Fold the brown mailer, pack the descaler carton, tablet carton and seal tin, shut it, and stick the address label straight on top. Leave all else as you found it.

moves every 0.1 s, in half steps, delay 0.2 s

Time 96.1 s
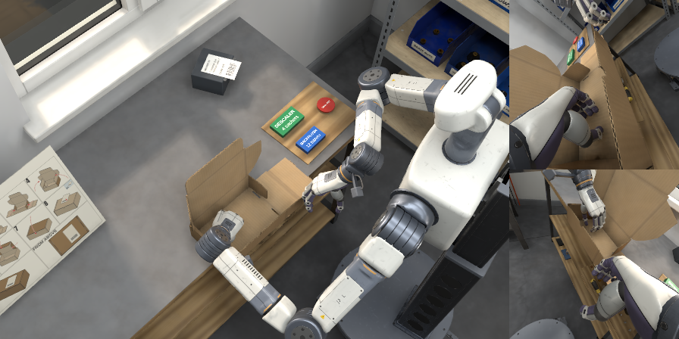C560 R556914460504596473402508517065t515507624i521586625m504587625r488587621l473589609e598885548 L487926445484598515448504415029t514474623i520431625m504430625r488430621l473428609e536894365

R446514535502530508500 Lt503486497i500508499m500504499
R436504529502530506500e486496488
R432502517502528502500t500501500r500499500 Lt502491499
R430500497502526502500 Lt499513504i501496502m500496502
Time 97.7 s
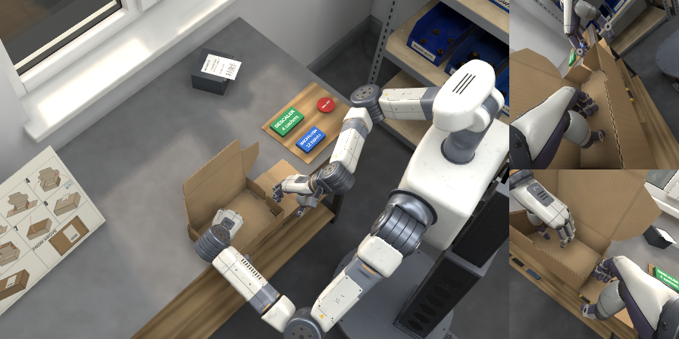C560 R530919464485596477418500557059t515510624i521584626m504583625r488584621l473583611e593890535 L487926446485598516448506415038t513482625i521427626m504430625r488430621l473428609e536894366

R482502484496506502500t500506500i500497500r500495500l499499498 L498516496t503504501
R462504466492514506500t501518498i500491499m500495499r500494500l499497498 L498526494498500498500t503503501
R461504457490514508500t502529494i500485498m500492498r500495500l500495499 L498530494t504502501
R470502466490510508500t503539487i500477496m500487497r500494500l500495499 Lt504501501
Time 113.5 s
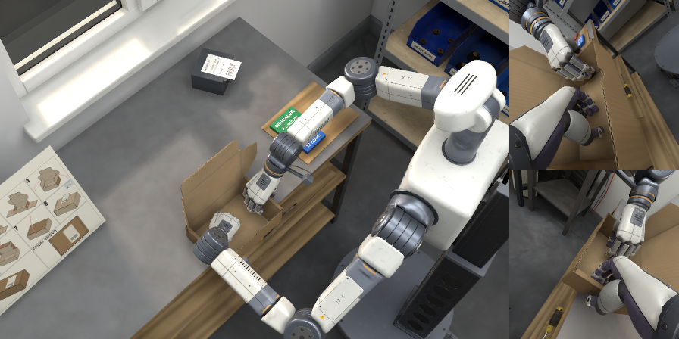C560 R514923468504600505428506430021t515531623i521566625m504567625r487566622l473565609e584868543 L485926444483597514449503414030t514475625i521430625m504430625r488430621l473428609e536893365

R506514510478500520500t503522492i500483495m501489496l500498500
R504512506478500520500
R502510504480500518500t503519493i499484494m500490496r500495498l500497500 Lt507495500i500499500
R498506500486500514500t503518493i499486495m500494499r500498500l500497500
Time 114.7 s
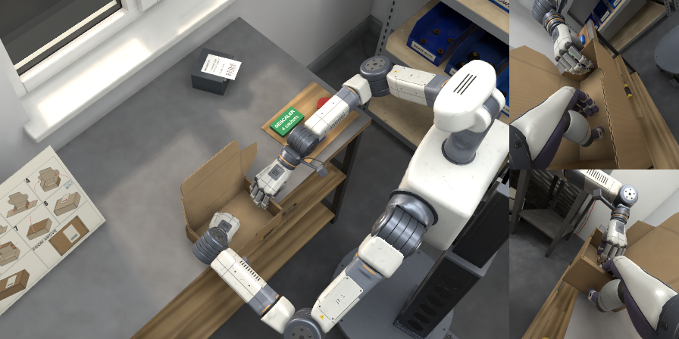C560 R516923470480596481432473432003t515541621i521559624m504559624r488560621l473563609e599879553 L485926444483598514449503414030t515476624i521430625m504430625r488430621l473428609e536893365

R492510496518502480500 L502512502
R490512494524502474500e450460469 L500506502
R490514494528502472500 L502500502
R492516494528502472500 L500498500t505496500i500501500
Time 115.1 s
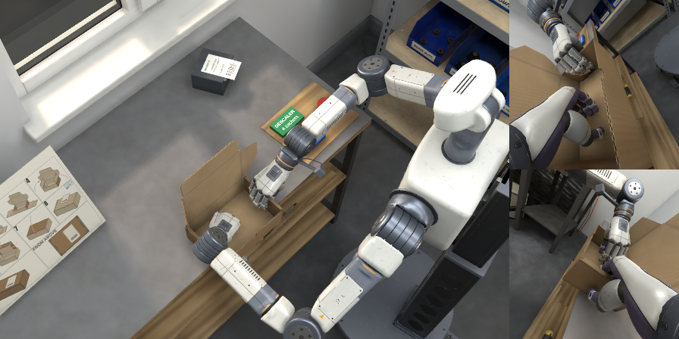C560 R515923470487598487430482431003t515540621i520558624m505559624r487560621l473561609e595876551 L485926444483598514449503414031t515476624i521430625m504430625r488430621l473428609e536893365

R492518496526502472500 Lt502499500
R494516498518500480500t504526487i500485493m500493497r501498500 Lt496503500
R498514502 L498502502t495504500
R504514516 L504502516t495504500
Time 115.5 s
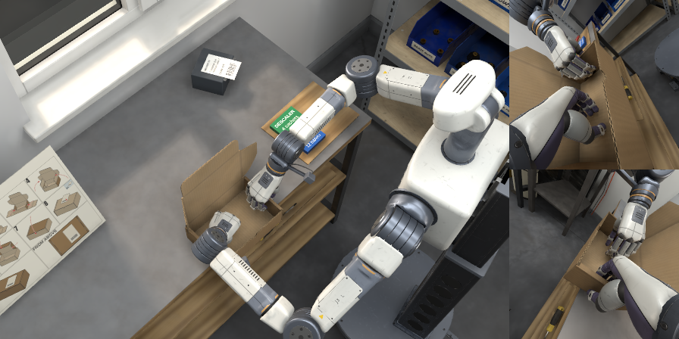C560 R515923469507600507429509431004t515538622i520557623m505557623r488558620l473559609e584867543 L485925444485598515449505414026t521472624i521431625m504430625r488430621l473428609e536893365

R512514534500502500500 L512502534
R519514554t504530486i500483493m500491497r500498499 L517500548t499501500
R523514564 L521500558
R527514570e537498552 L523502564
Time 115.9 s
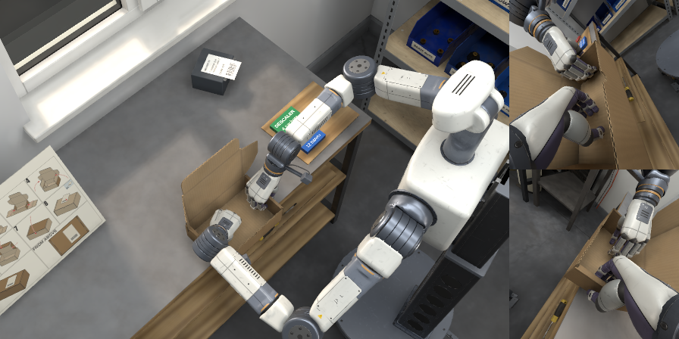C560 R516923472510599510429514431004t516539622i519557623m505557623r488558620l473559609e584866543 L487926447485598515449505414030t515476624i521431625m504430625r488430621l473428609e535894367

R529514572 L525500568
R527512572i502481492m500491496 L525502568
R527514574t504532482i503483493m500492497 L525502568
R529514572 L525502566
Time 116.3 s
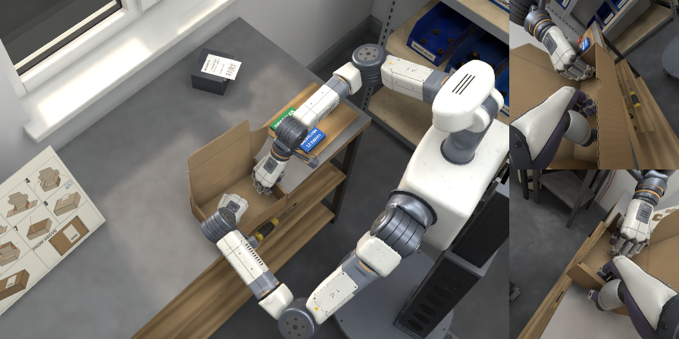C560 R521923485510599510429514431003t516539622i517558623m504557623r488556620l473559609e592865554 L492925460485598515449505414030t515476624i521431625m504430625r488430621l473428609e534897374

R527512568 L523500562
R525514560t503531483i499481492 L519500552
R519514548 L515502542
R512514530 L506508526
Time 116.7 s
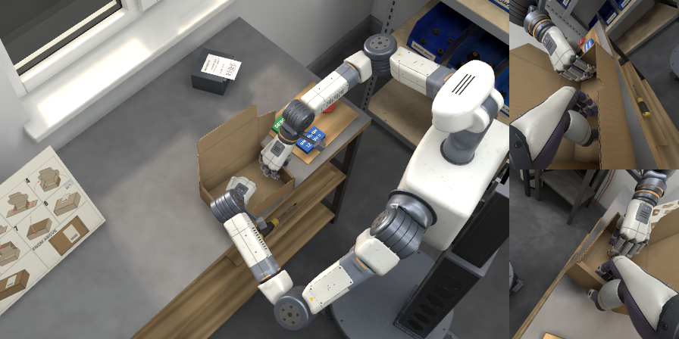C560 R526923499510599510429514431003t517540622i522559624m503558624r488557620l473559609e601865563 L497925474485598515449505414030t515476624i521431625m504430625r488430621l473428609e532900383

R506514516 L498514510500502500500
L494512502
L496512500
hold
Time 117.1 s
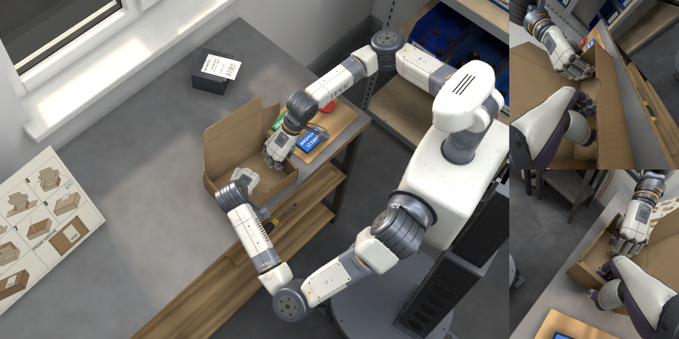C560 R529923504510599510429514431003t517540622i520559624m503558624r488557620l473559609e605865567 L499926480485598515448505414030t516475624i521431625m504430625r488430621l473428609e532902388

Lt498501501
Rt501524488i500484494m501492497 Lt498502501
R502512504494508504500t500510496i500494498m501497499
R502508502488516512500t500499500i500501500m500501500r500501500l500501500
R502492502488516514500t500497500i500503500m499503500r500503500l500503500e532506518
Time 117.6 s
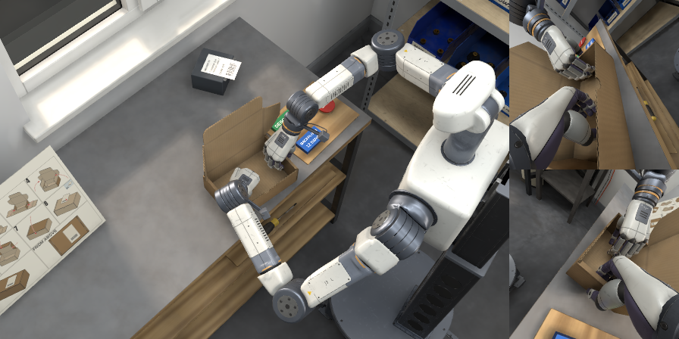C560 R529923504509599509428513431004t517540622i520559624m504558624r488557620l473559609e605865567 L499926480485598515448505415029t516475624i521431625m504430625r488430621l473428609e531902388

R500474500490512512500t500496500i500505500m499505500r500505500l500506500 Lt497502500
R500448502494508508500t500491501i500507500m500506500r500507500l500508500 Lt497502500
R502432506t499489502i501505501r500507501l499506500
R504438512t499493502i501501501r499504501 Lt497503500
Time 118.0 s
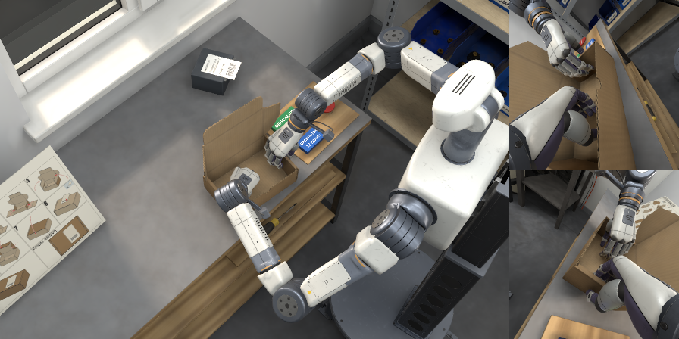C560 R529919504501600501421501439012t517536622i520563624m503563624r488561620l473564609e611866570 L499926480485598514448504415030t516475624i521431625m504430625r488430621l473428609e531901388

R506456514498500500500t499497501i501499501m501501501 L496512500
R506480516l500501500
R504502512 Lt497503501
R502516506
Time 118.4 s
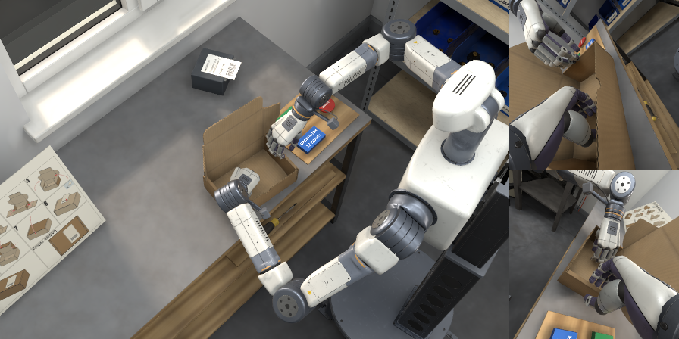C560 R531907507500600500421500439024t516527624i521566625m504567625r487567621l473568609e613861573 L499926480485598514448505415030t515475624i521431625m504430625r488430621l473428609e531901388

R500524502 Lt497503501
R500532502i500501500
R500538504 Lt498504501
R502542504m500503502
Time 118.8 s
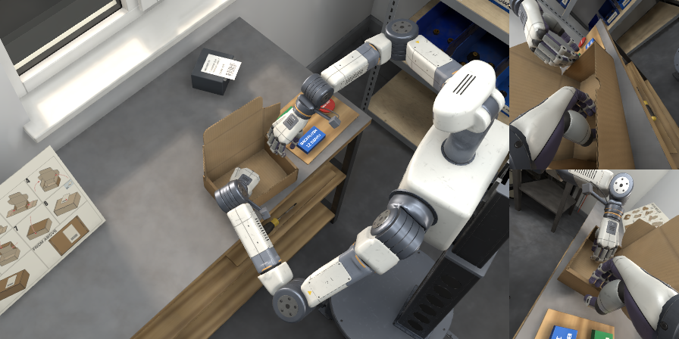C560 R531908507498600500421498439023t515527624i521565625m504565624r487567621l473569609e615861573 L499926480485598515448505415029t514475624i521431625m504430625r488430621l473428609e531901388

R502544506i500504501
Rm500505504
Ri500506502 Lt500504500
Rm499507505
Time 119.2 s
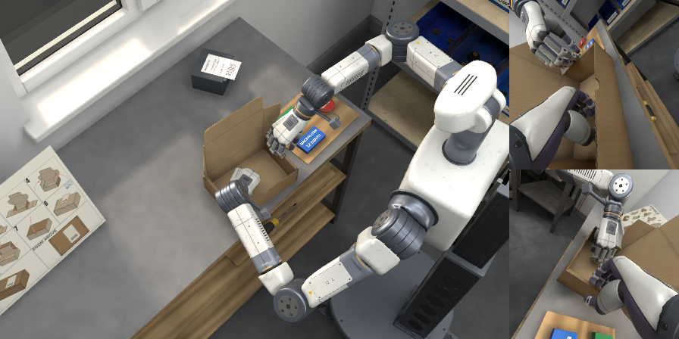C560 R530909507496600499421496439021t515527624i521563624m504563623r487567621l473569609e615862573 L500926480484598515448505415030t513475625i521431625m504430625r488430621l473428609e532901388

Ri500507503 Lt501505501
Ri501508503m499508506
R504536508i501509503m500509506 Lt502505501
R502528506m500510506e496494500
R502510506i501509502e494488500
R504490506502502492500t500496500i500512501m499514505r500505501l500504500 Lt502504501
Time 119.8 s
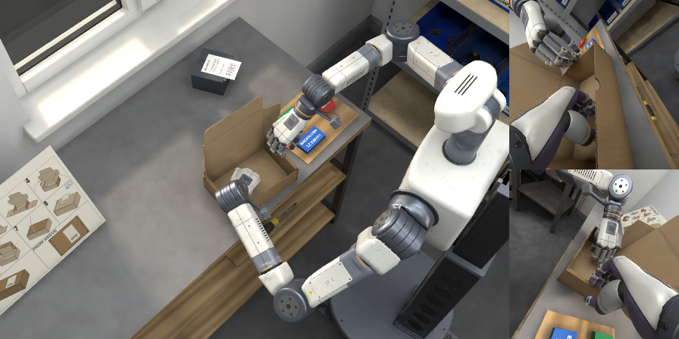C560 R531908507496600499421496439023t515527624i521565625m504565624r487567621l473569609e615862573 L500926480484598515448505415030t514476624i521431625m504430625r488430621l473428609e532901388

R520476514500514496500t500489500i500508499m499521503r500511501l500510500 L496520498
R536466524496528502500t500497500i499497498m500508500r500503500l500503500 L496528498
R542468529492534504500t500488500i500506499m500506497r500511500l500511500 L498532498
R536478528488536500500t500485500i500512500m501507497r500514500l500515500
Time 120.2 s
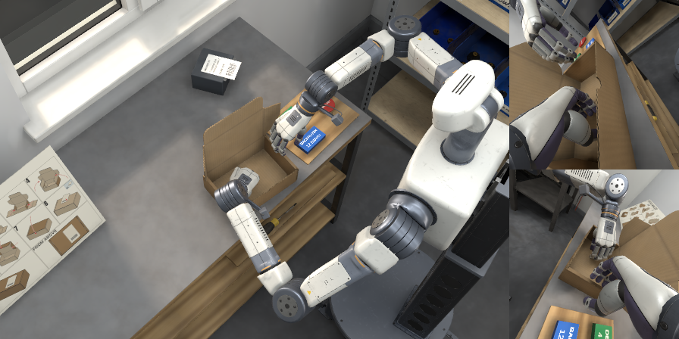C560 R534904509499600499417498445044t515521624i521577626m503582629r487574622l473576609e617859575 L499926480484598515448505415030t515475624i521431625m504430625r488430621l473428609e531901388

R526488526484534498500i500513500m500507498r500514500
R518492524480534498500 Lt502505501
R516494524480532498500
R518494524480532498500
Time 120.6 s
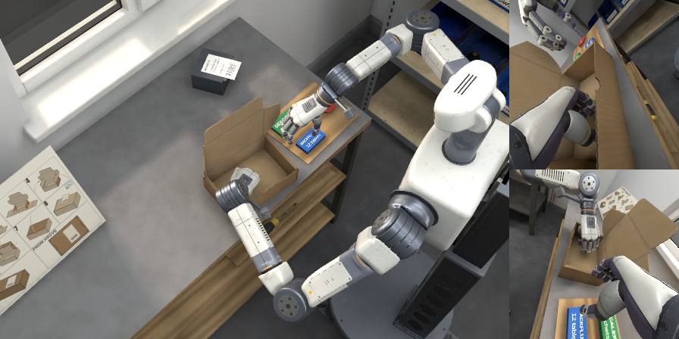C560 R542899514496599490405493468066t515507625i521587626m504588626r487588622l473591609e629859580 L499926480483598514448504414030t515475624i521431625m504430625r488430621l473428609e532901388

R518494524480532498500
R516494524480534498500
R508498526480532500500
R500500528480532500500
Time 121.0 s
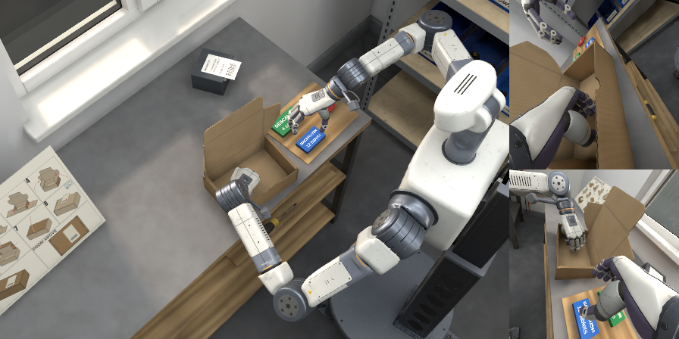C560 R547897519492597476401491494068t515505624i521588626m504588626r487589622l473591609e640860582 L499926480483598514448504414030t515476624i521431625m504430625r488430621l473428609e531901388

R486502532480532500500e524504502 Li500499500
R476504534482532502500
R470508534482532504500 Lt502506502
R468508534480534504500
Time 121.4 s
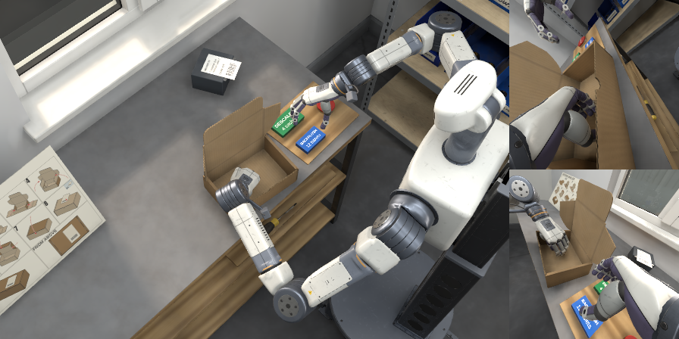C560 R547896524484592465402491519068t515505624i521588626m504588626r487589622l473590609e647862582 L499926480483598514448504414030t515476624i521431625m504430625r488430621l473428609e531901388

R466508536480534504500
R466508534482532504500 Lt503506501
R462508521484530504500
R460510503488526502500
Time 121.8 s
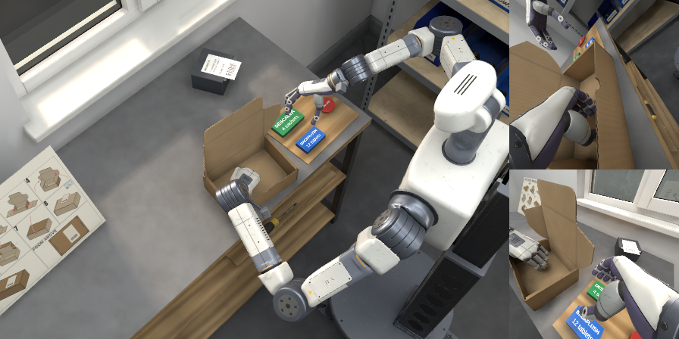C560 R541897531471586458411492544068t515505624i521588626m504588626r487589622l473590609e649866581 L499926480483598514448504414030t515476624i521430625m504430625r488430621l473428609e531901388

R460510481492520500500
R464510464496516500500
R483510456498510500500
R503508452500506498500e476514490
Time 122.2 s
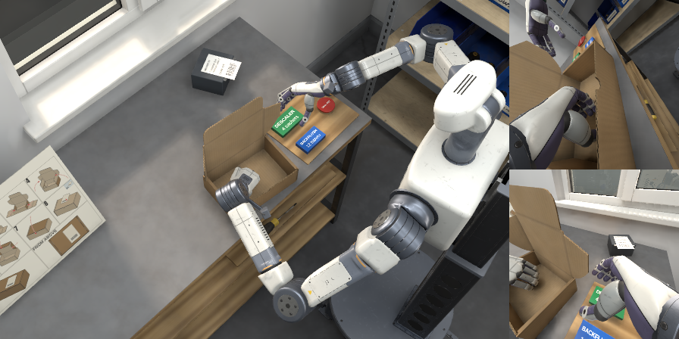C560 R533898530463582456420495559068t515505624i521588626m504588626r487589622l473590609e644872579 L499926480483598514448503414031t515476624i521430625m504430625r488430621l473428609e531901388

R517506452 Lt502506502
R521508452498502498500
R515508448496504496500
R505504446496508496500i501496500
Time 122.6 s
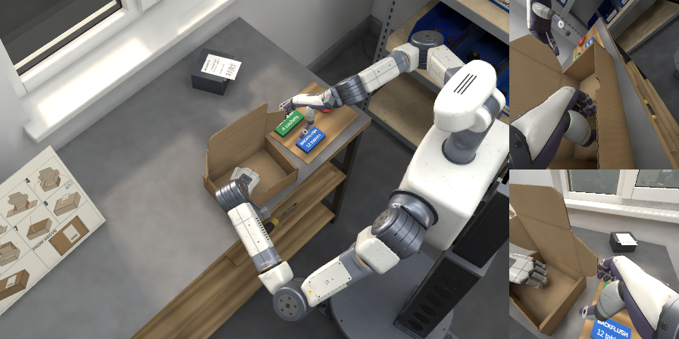C560 R535899520461582458423495563069t515505624i520591625m504588626r487589622l473590609e638876576 L499926480483598514448503414031t515476624i521430625m504430625r488430621l473428609e531901388

R491496450498514496500i501494500
R479488454498518496500
R464480466498520496500i501494501
R454478477498520496500e426496467
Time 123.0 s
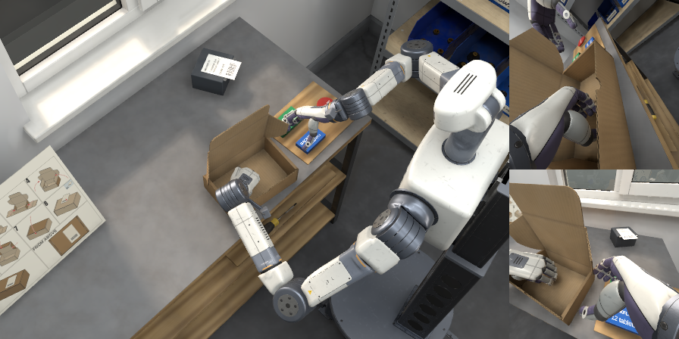C560 R536898510459582460429499570070t515505624i520591625m504588626r487589622l473590609e631881572 L499926480483598514448503414031t515476624i521430625m504430625r488430621l473428609e531901388

R448478483498518496500e430490469
R448484489498516498500e442492471
R470490496498512498500i502500500
R498496502500508500500t500504500i501499500m500496500r500496500l500497500
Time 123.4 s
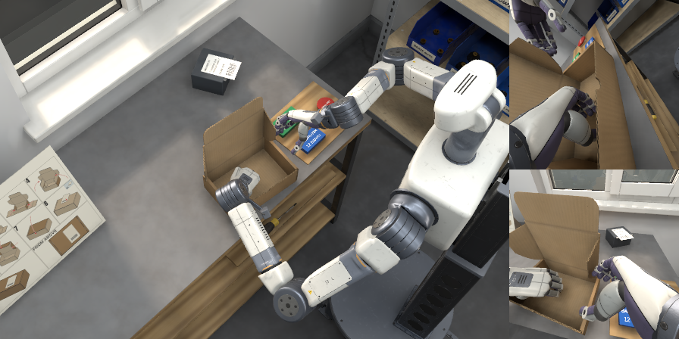C560 R527893506455582464440502580067t515505624i520585626m504588626r487589622l473590609e615881565 L499926480483598514448503414031t515476624i521430625m504430625r488430621l473428609e531901388

R530500508506500498500t500507500i500498500m500498500
R554502513512492496500t501518499i500492499m500495499
R560498519518486490500t501525497i500487499m500493499
R556494523522482486500t499496500i500503500m500499500l499503499
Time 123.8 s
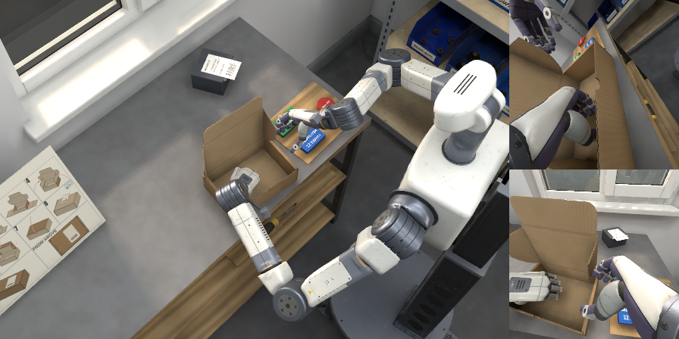C560 R530892506454583468443500582060t515510624i521583626m504586625r487585622l474585610e612881563 L499926480483598514448504414030t515476624i521430625m504430625r488430621l473428609e531901388

R548492523524482484500l500499500e520462532
R542494521522484486500t499484501l499503499
R526494514516488490500m500502500
R512498510510492492500
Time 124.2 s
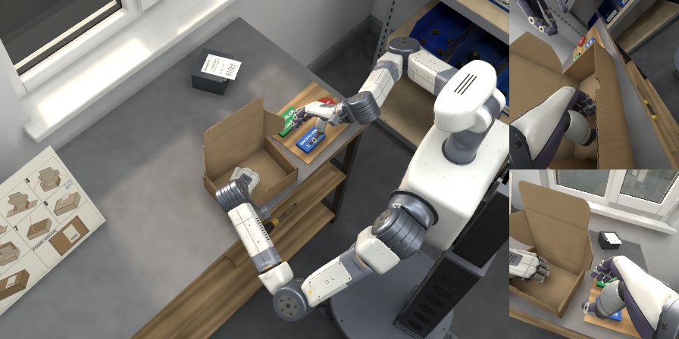C560 R544890511465591477433493574056t515513624i521583626m504584625r487585622l474582611e619876570 L499926480483598514448504414030t515476624i521430625m504430625r488430621l473428609e531901388

R502502504
hold
hold
hold
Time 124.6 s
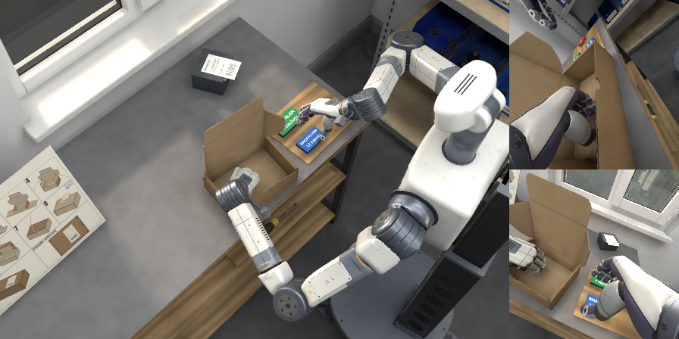C560 R548890512470594482429491570061t515509624i521585626m504585625r487585622l474583611e620872572 L499926480483598514448504414030t515476624i521430625m504430625r488430621l473428609e531901388

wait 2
R492504502
hold
Lt503506501
R494502502
hold
R486508520502500494500t500490500i500510500m500509500r500510500l499510497 L496526498500504494500t503519500i500489500m500489500r500489500l500489500
R469518554510500484500 L494516496498510492500t503534498i500478500m500481500r500481501l500482500
R455526579516500476500 L492506496496514492500t504542497i500477500m500476500r500482501l500481498
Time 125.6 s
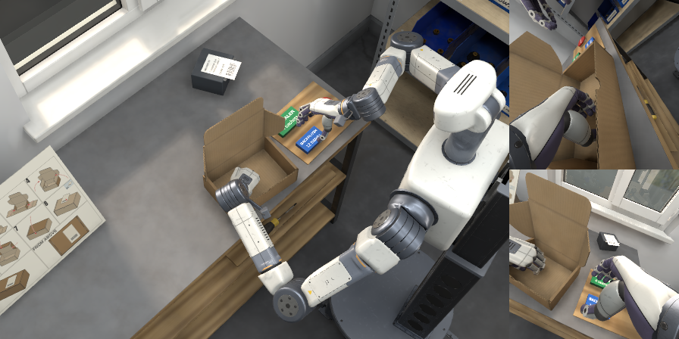C560 R547890512470594482429491570061t515509624i521585626m504585625r487585622l474583611e620872572 L499926480483598514448504414031t515476624i521430625m504430625r488430621l473428609e531901388

R451528589516500472500l499505498e498468510 L492496494496516494500t504541495i500485500r500484500
R455530583516502474500e492468508 L494486494496516494500t504523494r500490499l500493497
R463536576516502478500e490482502 L496476496496516496500t498494501
R473550560512500482500 L500476496496516496500t496485504
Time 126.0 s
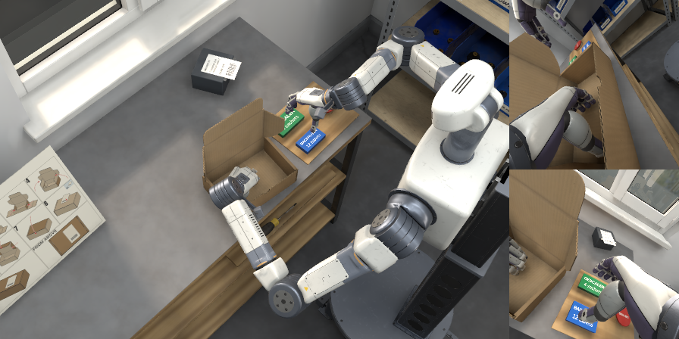C560 R540895528485598490428496569080t515499624i521594626m504594625r487595622l473593608e621868574 L498926480488599512441503419094t518515622i521405626m504406626r488409623l472407608e529900391

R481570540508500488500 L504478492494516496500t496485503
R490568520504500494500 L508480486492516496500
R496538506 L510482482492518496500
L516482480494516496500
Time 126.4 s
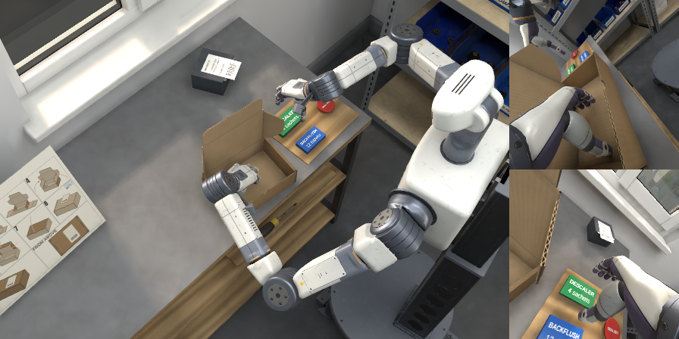C560 R534905541499600499428500570080t515499624i521594626m504594625r487595622l473593608e620867574 L499921479492599510432502427087t516506624i521404626m504404626r488403622l473405607e525896394

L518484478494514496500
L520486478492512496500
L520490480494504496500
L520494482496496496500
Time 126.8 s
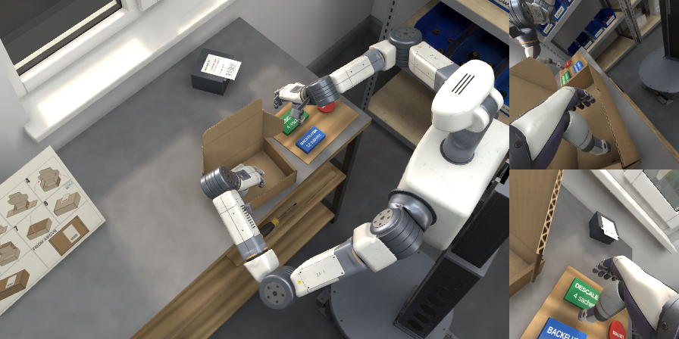C560 R534910542500600500428500569080t515499624i521594626m504594625r487595622l473593608e620869573 L502917474496600506424500435084t515503624i521404626m504404626r488403622l473405607e523894394

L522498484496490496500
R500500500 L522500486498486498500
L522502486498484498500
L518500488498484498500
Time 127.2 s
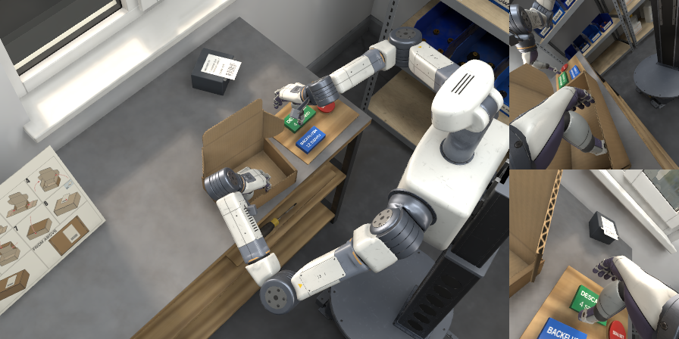C560 R534910542500600500428500570080t515499624i521594626m504594625r487595622l473593608e620869573 L506915470499600502425500434084t515503624i521404626m504404626r488403622l473405607e523894390

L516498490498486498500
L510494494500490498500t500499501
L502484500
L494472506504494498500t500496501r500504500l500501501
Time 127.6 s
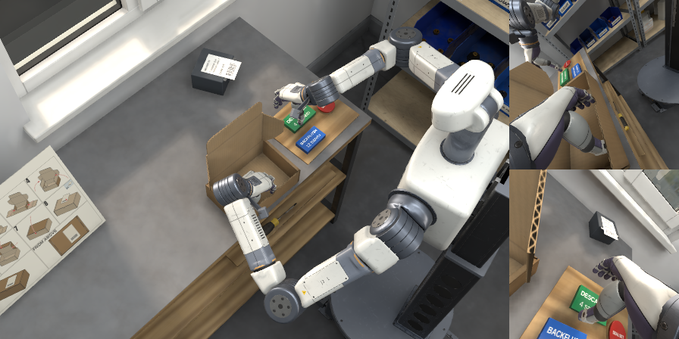C560 R534910542500600500428500570080t515499624i521594626m504594625r487595622l473593608e620869573 L510915467500600500432500426084t515503624i521404626m504404626r488403622l473405607e526895385

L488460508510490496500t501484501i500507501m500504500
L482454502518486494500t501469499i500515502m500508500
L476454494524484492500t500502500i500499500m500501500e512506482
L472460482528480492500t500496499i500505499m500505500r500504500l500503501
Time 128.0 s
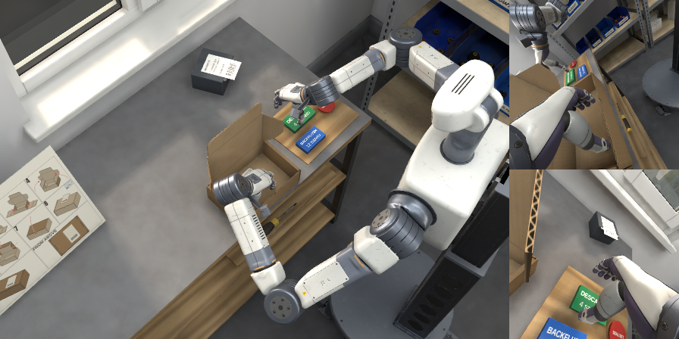C560 R534910542500600500428500570080t515499624i521594626m504594625r487595622l473593608e620869573 L510909468501600504437504423077t515497625i521405626m504405626r488406622l473406607e526894385

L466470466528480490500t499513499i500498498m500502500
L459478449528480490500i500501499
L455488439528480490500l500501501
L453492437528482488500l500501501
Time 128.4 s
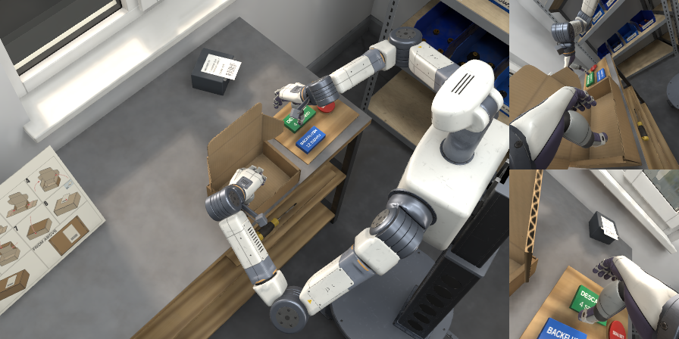C560 R534910542500600500428500570080t515499624i521594626m504594625r487595622l473593608e620869573 L504901465506597524449523417061t515488625i521413626m504411626r488410622l473408608e529895378

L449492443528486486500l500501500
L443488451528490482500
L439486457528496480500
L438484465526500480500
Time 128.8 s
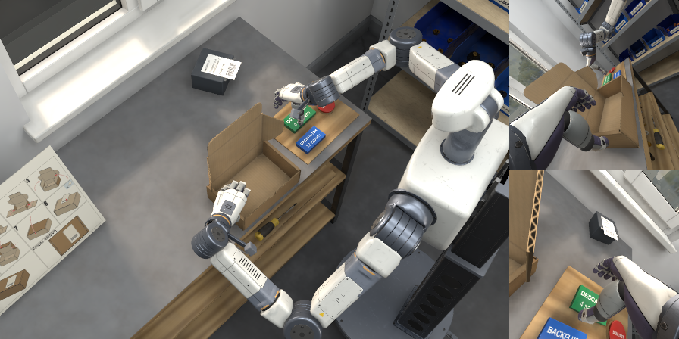C560 R534910542500600500428500569080t515499624i521594626m504594625r487595622l473593608e620869573 L494897453510589545463545419068t515495625i521412626m504411626r488411622l473410609e536897370

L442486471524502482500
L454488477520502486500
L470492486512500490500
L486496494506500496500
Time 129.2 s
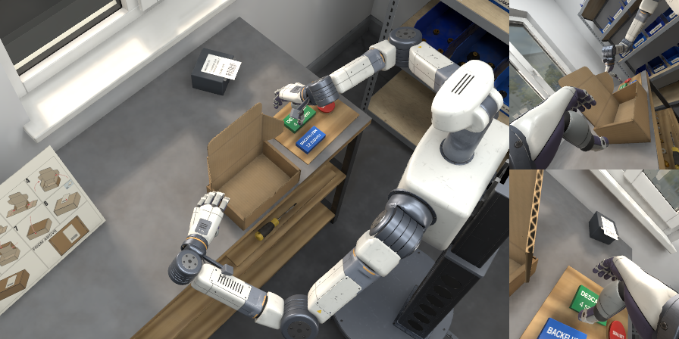C560 R534910542500600500428500570080t515499624i521594626m504594625r487595622l473593608e620869573 L481894446521576562472565430068t515495625i521412626m504411626r488411622l473410608e533897375

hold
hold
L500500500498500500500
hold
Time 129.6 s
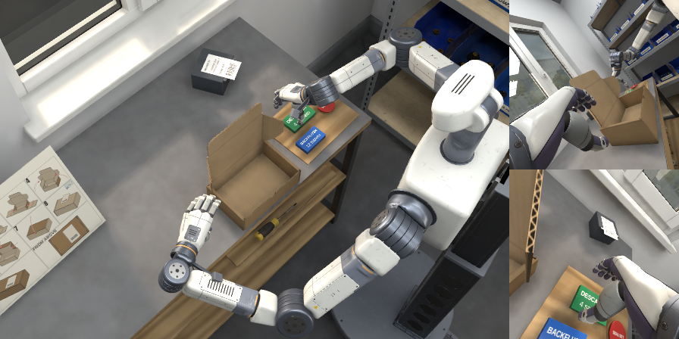C560 R534910542500600500428500570080t515499624i521594626m504594625r487595622l473593608e620869573 L477892444525570567475571434068t515495625i521412626m504411626r488411622l473410608e530896377

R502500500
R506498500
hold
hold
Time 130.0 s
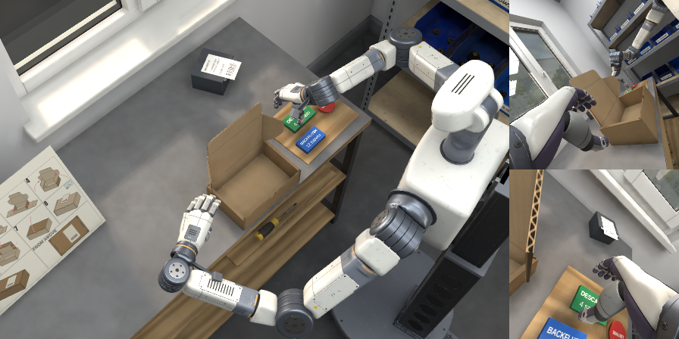C560 R534910542500600500428500569080t515499624i521594626m504594625r487595622l473593608e620869573 L477892444525571566475571434068t515495625i521412626m504411626r488411622l473410608e530896377

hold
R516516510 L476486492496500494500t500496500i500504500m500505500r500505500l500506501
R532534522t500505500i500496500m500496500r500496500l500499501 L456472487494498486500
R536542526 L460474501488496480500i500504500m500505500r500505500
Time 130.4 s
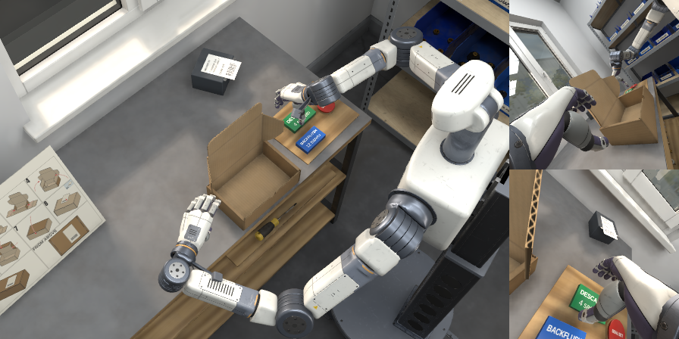C560 R534910542500600500428500570080t515499624i521594626m504594625r487595622l473593608e620869573 L477892444525571566475571434068t515495625i521412626m504411626r488411622l473410608e530896377

R532540522i500496500r500496500e538506511 L476486520484496474500t500497500i500503500
R522536514t500504500i500499500 L484492528482496468500t500498500i500501500
R512532508t501509500i500496500m500497500 L486496530482496466500t501492500i500504500m500502500
R506532504t501500500i500499500m500499500 L486498530480496468500t500498500i500502500
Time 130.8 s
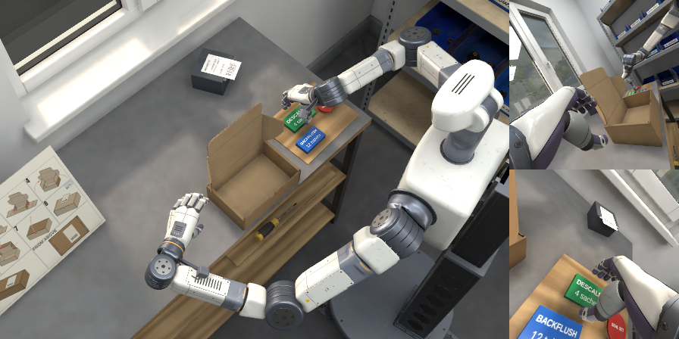C560 R541918547500600500428500570072t515503624i521590626m504590625r487591622l473592608e629871576 L470888445534572561486568428059t515491625i521416626m504417626r488416622l473415609e523889381

R502528502t500504500i500496500m500494500r500494500l500493501 L488498532480496468500t501492499i500505499m500503499
R500518500500502500500t500511500i500489500m500488500r500488500l500485501 L488498532480496468500t500503500i500499500m500499500
Rt500511500m500488500r500488500 L488498532482494468500t500503500
Rt500503500i500490500m500502500r500495500l500496500 L488496530482494468500
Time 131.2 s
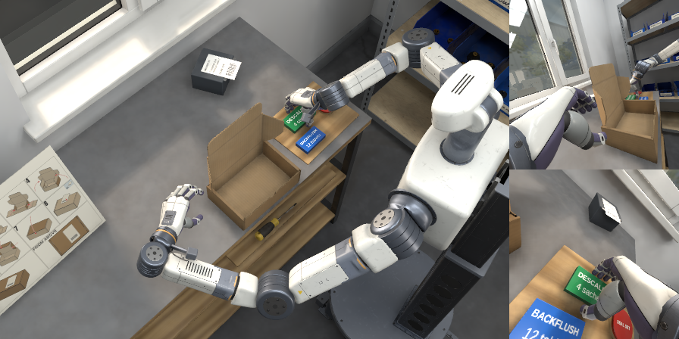C560 R543924548500600500428500569065t515507624i521588626m504588625r487589622l473590609e632874576 L468887451550569552504558418051t515485625i521420625m504419625r488417622l473415609e518885387

Rt500505500i500501500m500501500r501500500l500502500 L488498532480496466500
Rt500514498i500499499m501499499r501499500 L488498532480496468500
R500498502t500520497i500496499m500495499 L488498532480496468500
R500482502t500516498i500493499r500498499 L488498530482496468500
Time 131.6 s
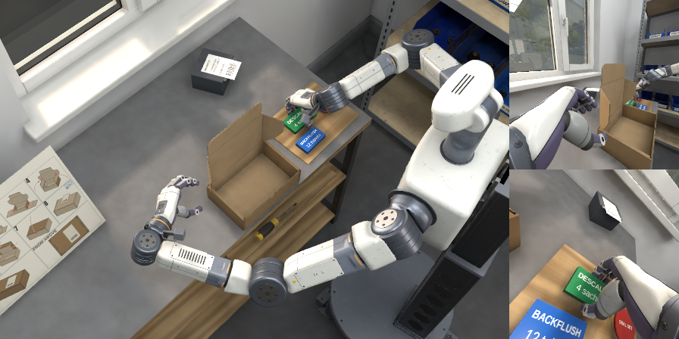C560 R543925548500600500429500570056t515511625i521581626m504583625r487580622l473579609e632874575 L466886457565562544520543412055t515488625i521418626m504418626r488417622l473415609e514880394

R500462500t500517497i500489499m500492499l500497500 L488498530482494468500
R500444498 L488498532480494468500
R500434496500498500500e492468510 L490500530480496468500
R502430488500494500500 L496500532484496472500
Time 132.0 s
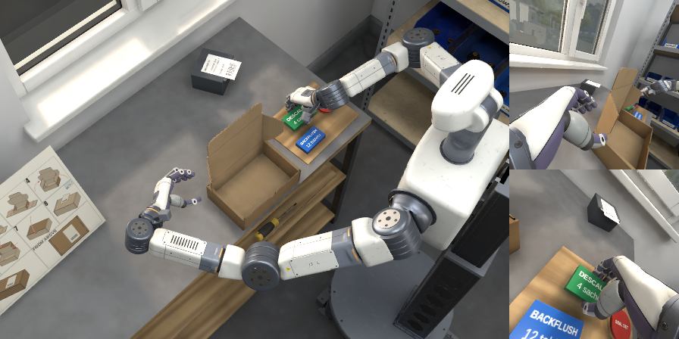C560 R543921548500600500429500570053t516514624i521582625m504582625r487582622l473580609e631873576 L463885464578550539531523408055t515488625i521418626m504418626r488417622l473415609e510875403

R506438476500488498500 L502500532486496476500
R513456454500478500500 L514500532490498484500
R517474436500470500500 L524498532496500492500
R521488426500466500500 L520500520498500496500
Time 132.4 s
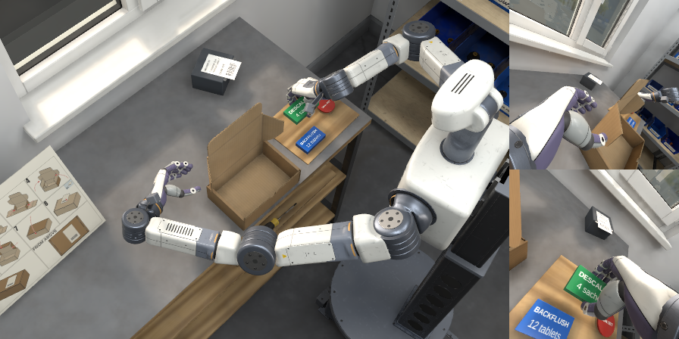C560 R544907545500600500426500567053t516514624i521582625m504581625r487581621l473577609e630867578 L463885471586537536537504407055t515488625i521418626m504418626r488417622l473415609e507869410

R521494424500464500500
R521496422500464500500t499518497m500494499e486498496
R521496422500464500500e484498496
R521496420500462500500e480500494 L500500500
